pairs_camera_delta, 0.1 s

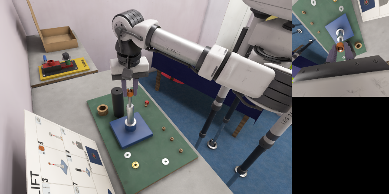R -55 -17 576, -5 73 68, -97 13 -21, 23. Base. Camera 606, 4 -74 -67

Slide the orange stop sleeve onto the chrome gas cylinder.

position x=+0 y=+2 z=+2 grip=-23 | base forward=+0 left=+0 turn_left=+0.0
